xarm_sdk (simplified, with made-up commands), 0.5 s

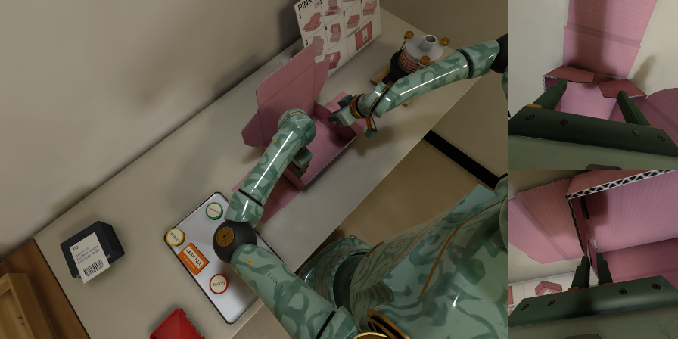R 534 -223 69, 49 4 -87, -10 100 0, 14. L 494 20 91, 2 -1 -100, 100 8 2, 92. Base. Camera 287 287 827, 32 -22 -92, -62 -79 -3
right.set_servo_cartesian([534.2, -222.9, 68.7, -179.8, 29.5, -174.4])
right.set_gripper_position(107)
left.set_servo_cartesian([494.1, 19.9, 91.3, 178.7, 0.7, 94.8])
left.set_gripper_position(713)
base.move(0.0, 0.0, 0.0)

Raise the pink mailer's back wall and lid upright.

right.set_servo_cartesian([530.6, -307.0, 108.5, -179.8, 6.5, -174.4])
right.set_gripper_position(0)
left.set_servo_cartesian([495.5, 23.2, 78.0, 179.5, 0.0, 95.4])
left.set_gripper_position(725)
base.move(0.1, 0.0, 0.0)
